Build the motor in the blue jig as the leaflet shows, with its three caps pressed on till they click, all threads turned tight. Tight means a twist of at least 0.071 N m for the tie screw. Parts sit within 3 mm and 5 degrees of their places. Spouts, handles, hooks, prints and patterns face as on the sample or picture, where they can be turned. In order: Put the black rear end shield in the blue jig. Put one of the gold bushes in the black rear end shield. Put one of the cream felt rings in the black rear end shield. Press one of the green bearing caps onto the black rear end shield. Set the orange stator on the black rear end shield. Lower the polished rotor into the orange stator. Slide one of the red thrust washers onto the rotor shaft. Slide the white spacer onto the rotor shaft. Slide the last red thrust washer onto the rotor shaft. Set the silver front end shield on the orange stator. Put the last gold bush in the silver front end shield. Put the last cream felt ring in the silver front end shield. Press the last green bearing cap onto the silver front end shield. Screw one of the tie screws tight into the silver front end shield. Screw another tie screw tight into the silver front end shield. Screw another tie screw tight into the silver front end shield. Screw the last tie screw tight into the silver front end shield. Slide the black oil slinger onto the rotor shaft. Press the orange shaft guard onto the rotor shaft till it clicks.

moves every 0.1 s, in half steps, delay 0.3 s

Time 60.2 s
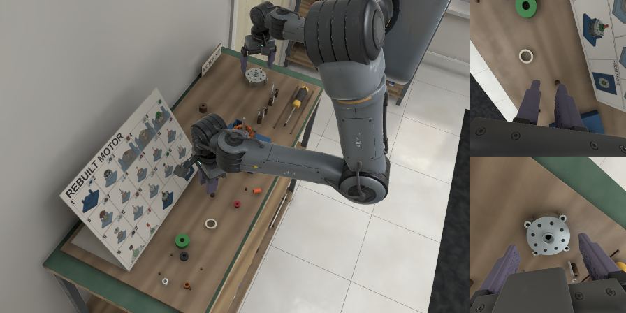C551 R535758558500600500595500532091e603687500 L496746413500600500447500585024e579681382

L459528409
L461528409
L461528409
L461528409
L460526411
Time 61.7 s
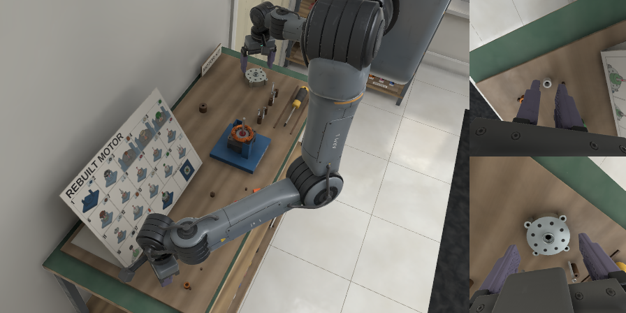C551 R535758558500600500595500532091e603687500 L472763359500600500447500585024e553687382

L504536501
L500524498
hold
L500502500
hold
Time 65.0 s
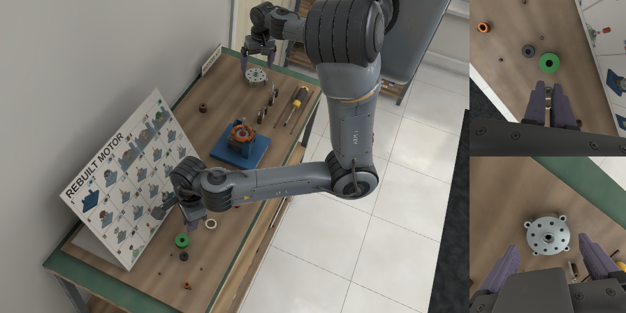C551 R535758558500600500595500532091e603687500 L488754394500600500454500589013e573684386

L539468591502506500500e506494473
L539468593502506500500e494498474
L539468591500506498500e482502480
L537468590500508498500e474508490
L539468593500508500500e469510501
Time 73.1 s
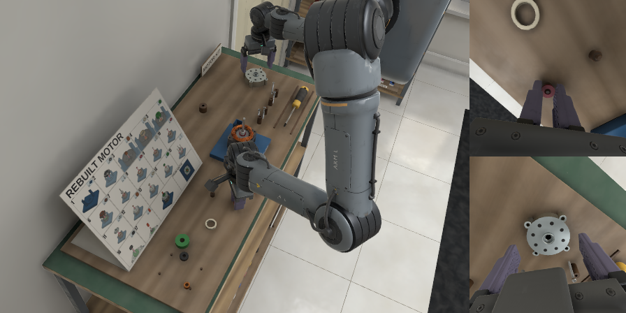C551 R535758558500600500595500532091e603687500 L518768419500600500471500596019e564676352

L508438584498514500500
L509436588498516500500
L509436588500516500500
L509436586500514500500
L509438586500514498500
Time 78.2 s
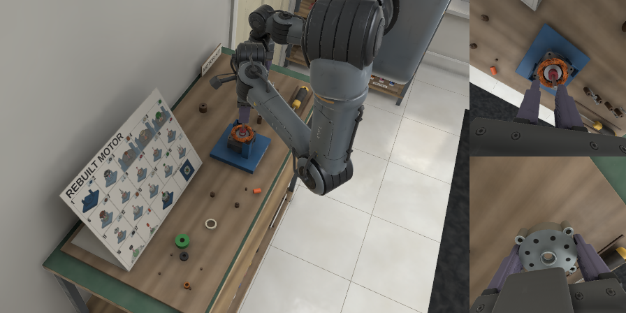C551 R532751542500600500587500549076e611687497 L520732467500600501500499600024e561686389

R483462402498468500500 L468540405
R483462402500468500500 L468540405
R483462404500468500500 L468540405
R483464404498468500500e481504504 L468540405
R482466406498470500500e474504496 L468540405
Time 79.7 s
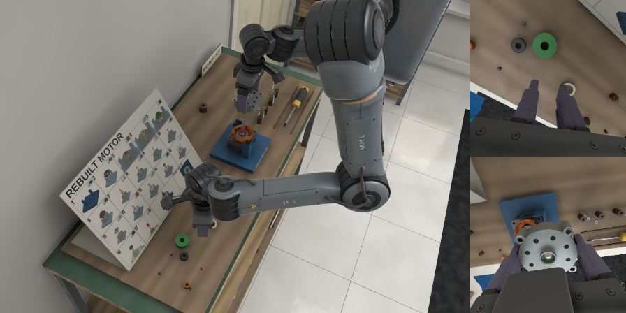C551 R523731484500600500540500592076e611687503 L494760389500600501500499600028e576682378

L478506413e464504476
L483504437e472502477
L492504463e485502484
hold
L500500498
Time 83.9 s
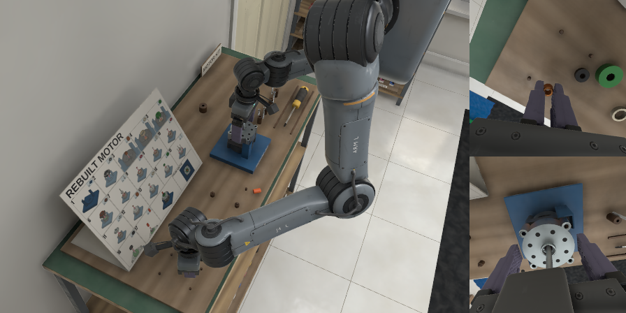C551 R521747472500600500540500591086e606687503 L489763366500600500500500600014e568683375

R515466534500484500460 L530472593e538488513
R523486552500474500460 L530472593e533486501
R533500573500462498500 L532472595
R538510586502456500460 L530470593
R540526589502454500460 L529470591
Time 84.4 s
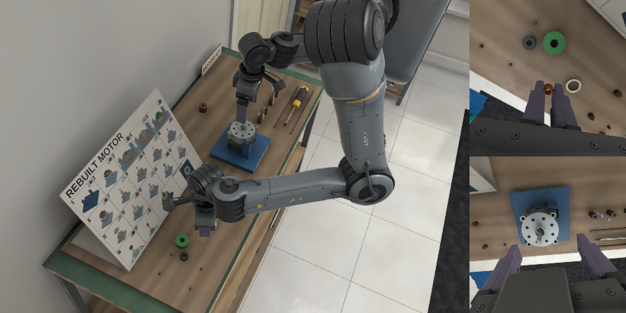C551 R523731478500600500532500595086e609687503 L497755391500600500500500600014e579681382

R540540587500456500467 L530472593
R537550582500458500500 L530472593
R534556577502458500500 L528472592
R532558575502460500500 L528472594500498498500
R532554569500464500500 L530470595
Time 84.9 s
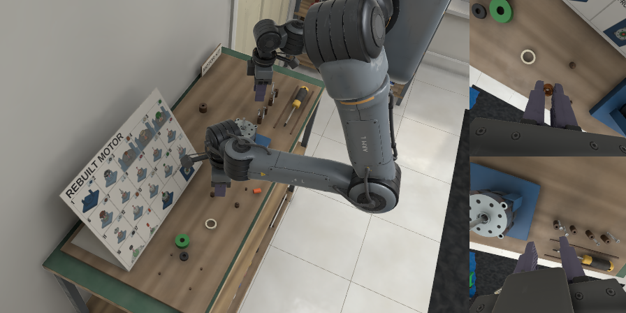C551 R534738501500600499491501600029e623684499 L506746416500600500500500600014e582679375

R525540555500472500500 L530470593
R514528536502482500500 L529472591502500500500
R506514518502492500500 L528472592
L530470593
R500500500500500500500 L529470589
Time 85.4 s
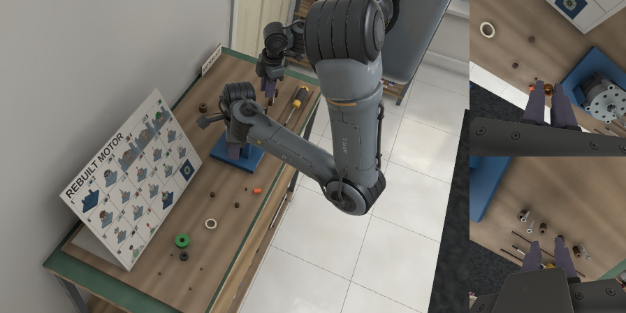C551 R541751517500600499461501592023e627683494 L513739440500600499499501600014e573682376

L527474580
L520480564
L515486544500498500500
L507494522
hold
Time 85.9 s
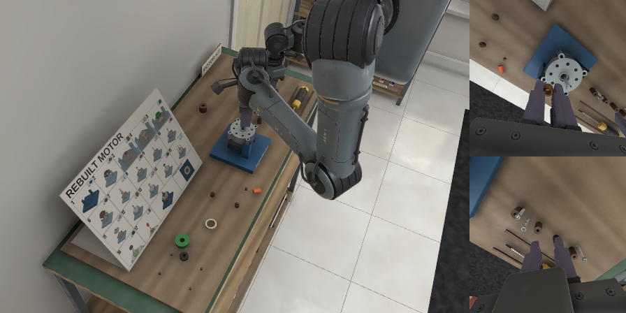C551 R542752520500600500458500591023e627683495 L522731466500600500499500600014e564686387

hold
hold
L494504507
L489508512
R500500500 L489514512
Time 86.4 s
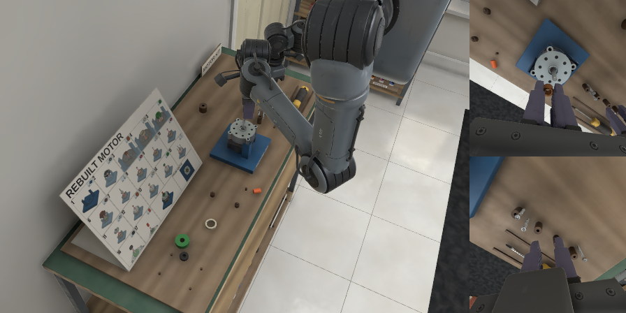C551 R542752520500600500458500591023e627683495 L523730470500600500498500600014e562686391

L492516508
L497520503
L500522502
L500532500
L498538500
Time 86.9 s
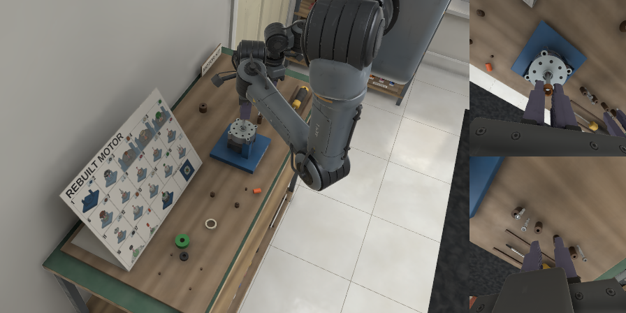C551 R542752520500600500458500591023e627683495 L521733472500600500498500600014e559687393

L500540498
L500538498
L500530498
L500520500
L500510500
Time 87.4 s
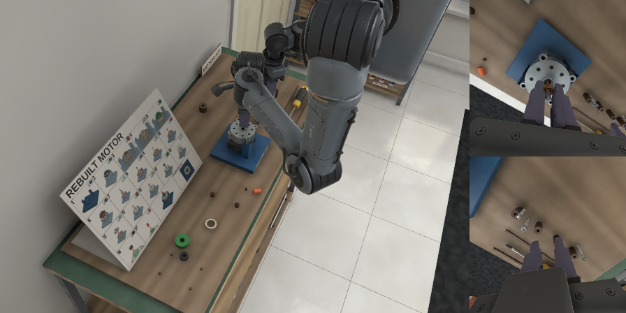C551 R542752520500600500458500591023e627683495 L521741472500600500498500600014e554687391

hold
hold
L500502500500500500510
L500502500500500500506
hold
hold
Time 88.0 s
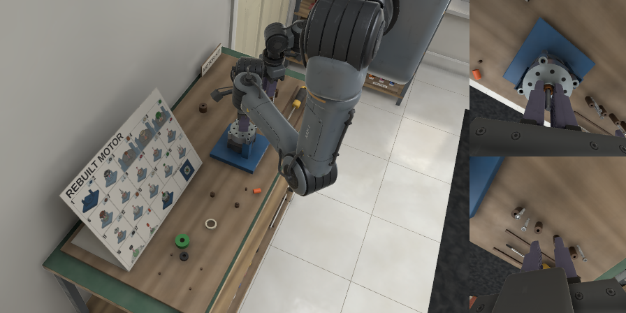C551 R542752520500600500458500591023e627683495 L521746472500600500498500600014e552687389

L500488500
L500468500
L500450498
L499440496
L495446485500498500522
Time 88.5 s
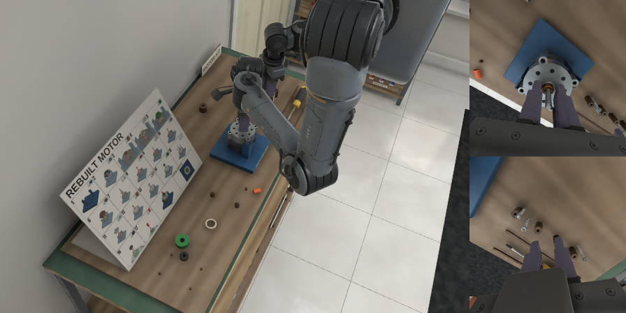C551 R542752520500600500458500591023e627683495 L521744472500600500498500600020e552687390

L489464467500494500500
L482486443498492500500
L477502419498488500500
L473520408500486500500
L472536406500484500500
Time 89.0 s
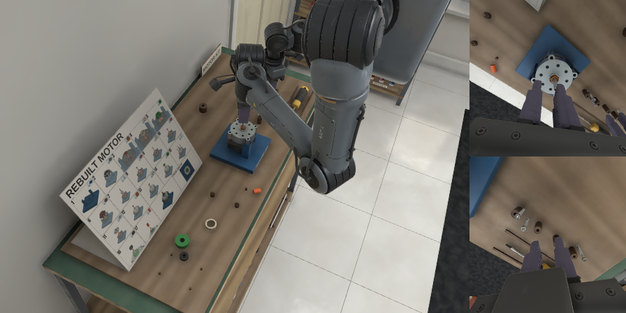C551 R542752520500600500458500591023e627683495 L519731467500600501495499600020e561686391

L472546408500484500500
L471552409500486500500
L473554410500486502500
L473554412500486502500
L473554412500486500500
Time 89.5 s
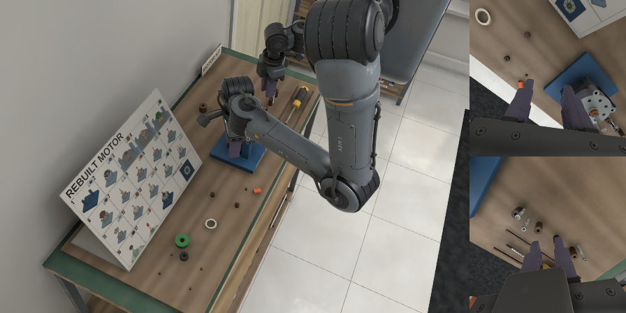C551 R542752520500600500458500591023e627683495 L512740442501600501481500598042e571683378

L473554412500486500500
L475552412498486500500
L474550414498486500500e507494489
L477542427500488502500e506496493
L485530447500492502500e500498492
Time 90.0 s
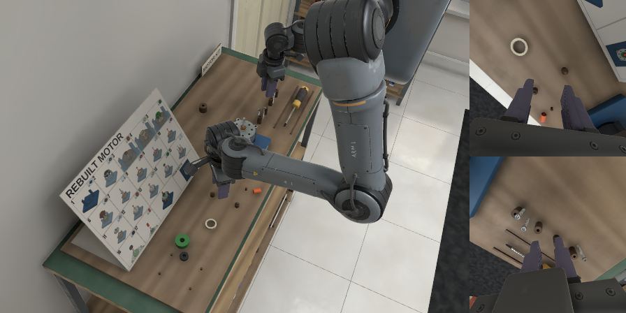C551 R542752520500600500458500591023e627683495 L505755417500600500468500595042e575680370

L489518467500494500500e495500493
Le495500497
hold
hold
hold
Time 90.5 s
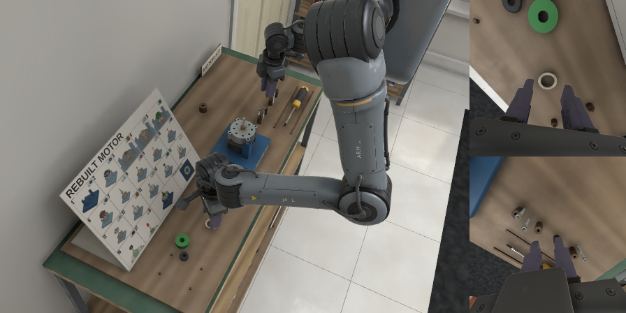C551 R542752520500600500458500591023e627683495 L500764402500600500460500592042e576679369

L500520500
L500538500
L500538498
L500528500
L500514500
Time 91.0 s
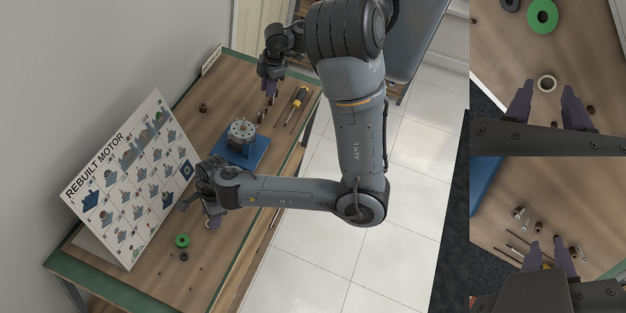C551 R542752520500600500458500591023e627683495 L500767402500600500460500592042e574679367

hold
hold
L502500500500500500484
hold
L500500500
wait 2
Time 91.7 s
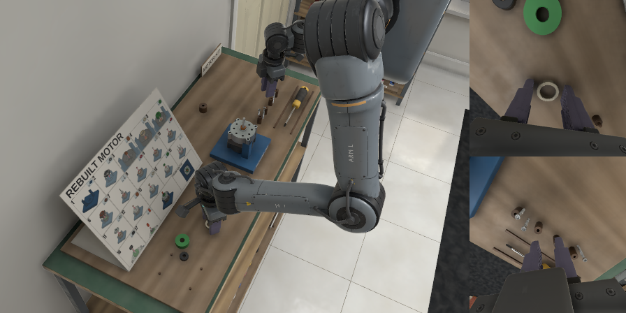C551 R542752520500600500458500591023e627683495 L500771402500600500460500592042e571680364

hold
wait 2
L501484506
L505468515e518500510
L511462533e520500513
L517460553e512500511
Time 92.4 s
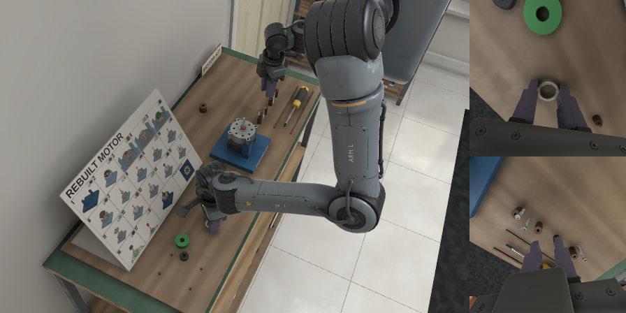C551 R542752520500600500458500591023e627683495 L500771402500600500460500592030e571680364

L523456573e505500507
L525450581e499502506
L526448586e492506508
L525448588
L525448588
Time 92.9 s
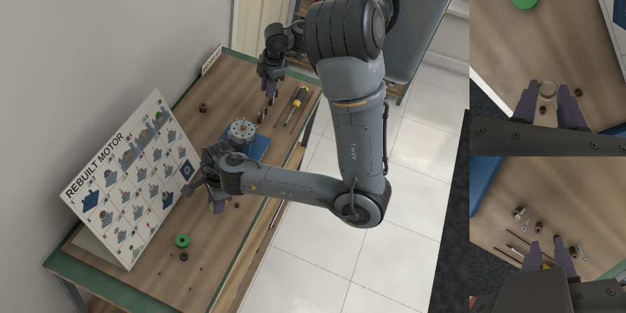C551 R542752520500600500458500591023e627683495 L503761414500600500460500592030e574680367

L526448586
L526448586
L525448588
L525450588
L527452588
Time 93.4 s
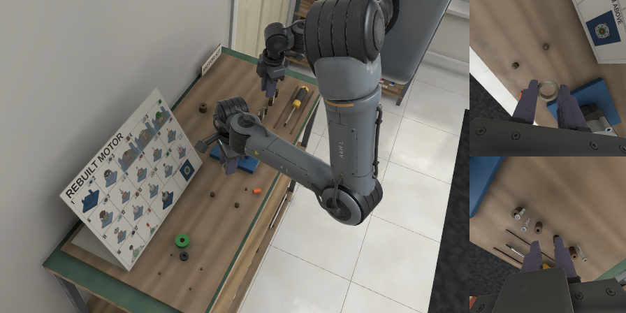C551 R542752520500600500458500591023e627683495 L511746437500600500460500592030e569682370

L527462588
L526472584
L520484566
L514496546
L507520522
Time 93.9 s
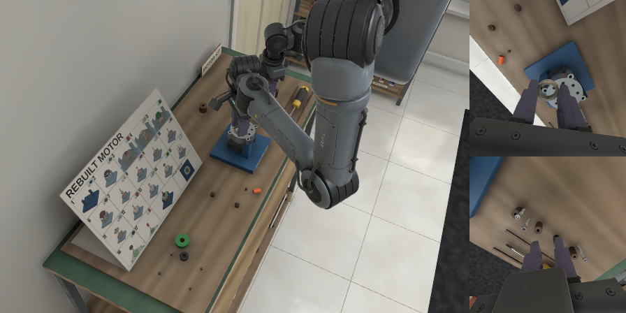C551 R542752520500600500458500591023e627683495 L518733461500600500460500592030e560686383

L503538507
L500544498
L500538500
L498524500
L498508500
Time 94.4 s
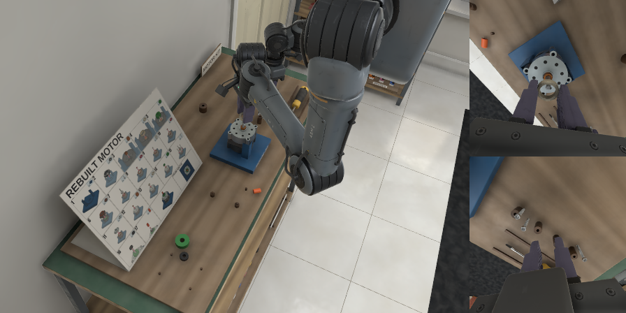C551 R542752520500600500458500591023e627683495 L521734472500600500460500592030e555687390

hold
hold
L500512500
L500524500
L500522500
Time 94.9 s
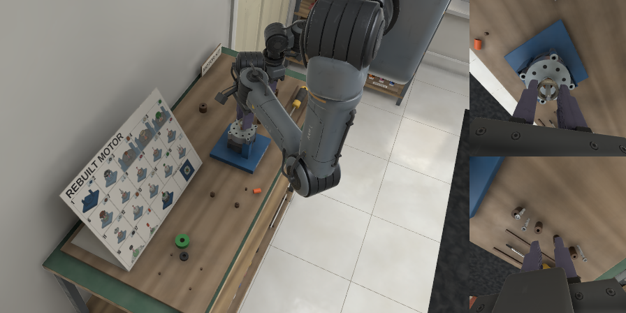C551 R542752520500600500458500591023e627683495 L521741472500600500460500592030e553687389

L500516500
L500512500
L500512500
hold
hold
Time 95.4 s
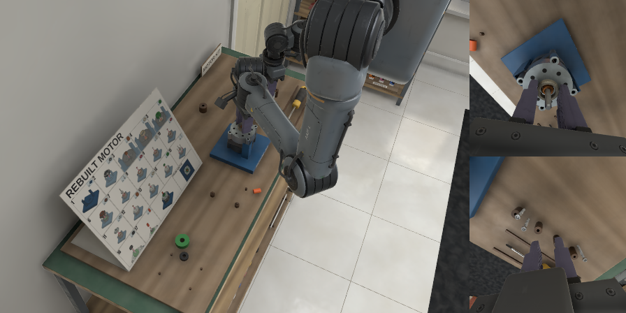C551 R542752520500600500458500591023e627683495 L521746472500600500460500592030e552687388

L502502500500500500510
L502502500500500500506
hold
L500502498
L500498498
L500480500
L500462500
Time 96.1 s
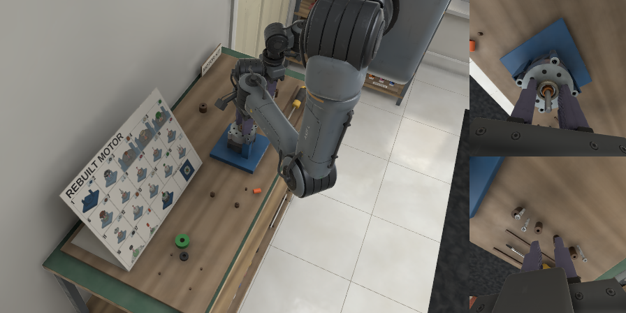C551 R542752520500600500458500591023e627683495 L521747472500600500460500592040e551687388

L498448500
L497442495500498500513
L490454479500496500500
L484474462498492500500e515498477
L472494441498486500500
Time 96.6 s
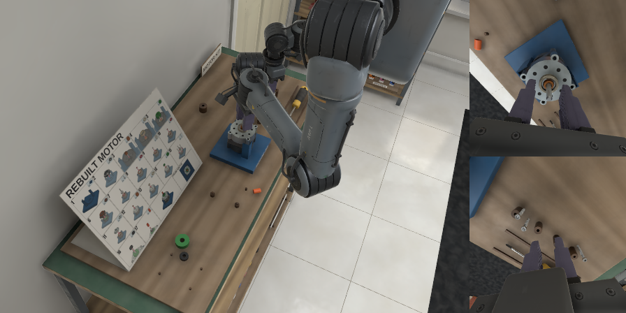C551 R542752520500600500458500591023e627683495 L521740472500600500460500592036e554687389

L462510424500482500500
L460524415500482500500
L460532413500480502500
L460536413500480502500
L458534413500480500500
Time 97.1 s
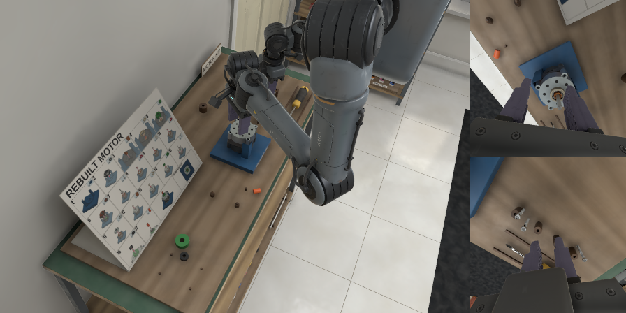C551 R542752520500600500458500591023e627683495 L515734460501600500451500587049e560686382

L458534415500480500500
L460534415500480502500
L460534413498480502500
L458534413498480500500
L458534415500480500500
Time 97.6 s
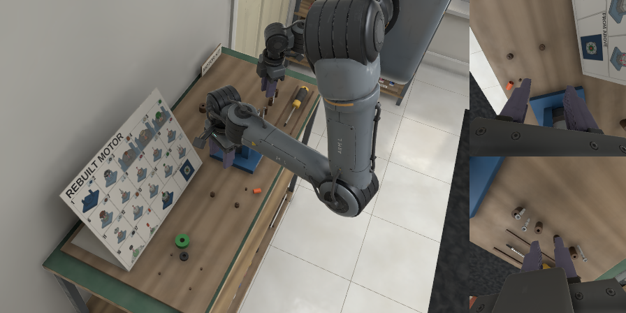C551 R542752520500600500458500591023e627683495 L504743436501600501435500576049e571683375

L458534415500480502500
L458534413500480502500
L458532413500482500500
L461532419498482500500
L463530426498482502500
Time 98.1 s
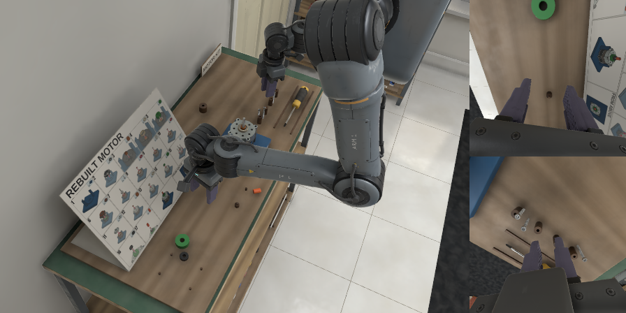C551 R542752520500600500458500591023e627683495 L493753412500600500422500563049e576682381

L471522438500486502500
L481514459500490500500
L490508481
hold
hold
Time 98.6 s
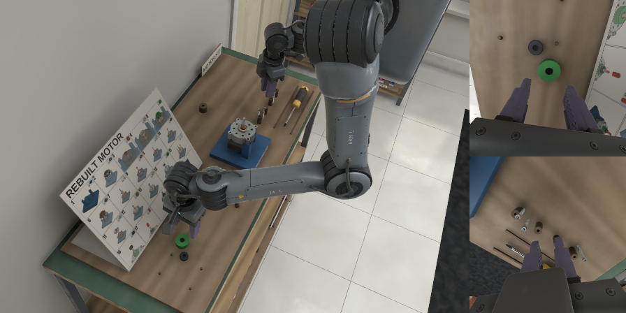C551 R542752520500600500458500591023e627683495 L483761392500600500413500550049e569684387

hold
L500520500
L500538500
L500540498
L500530500e495500493
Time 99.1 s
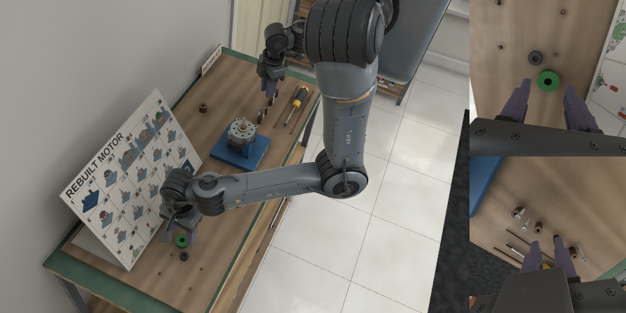C551 R542752520500600500458500591023e627683495 L481762388500600500412500547049e568685387

L500516502
L500506502
hold
L500500498500500502474
hold
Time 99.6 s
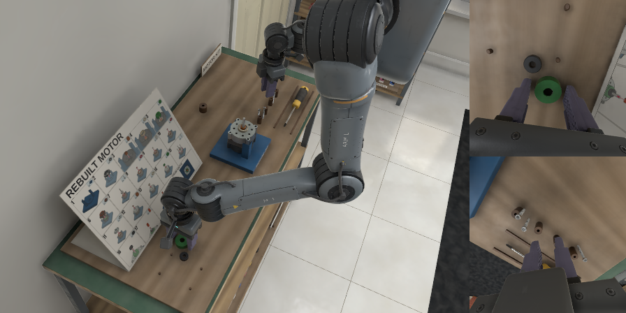C551 R542752520500600500458500591023e627683495 L481770388500600500412500547049e566685384

hold
hold
hold
hold
hold
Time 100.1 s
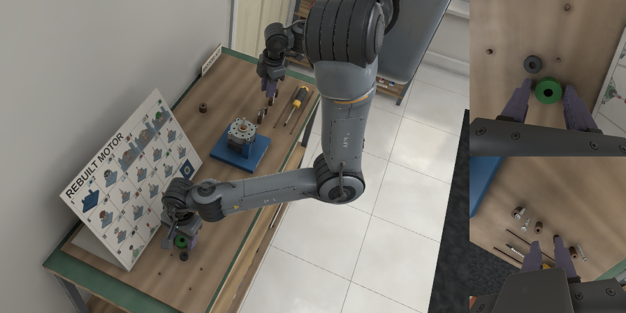C551 R542752520500600500458500591023e627683495 L481770388499600500412500547041e566685384

hold
L501482504
L506466512
L513462525
L521464542
L529464562
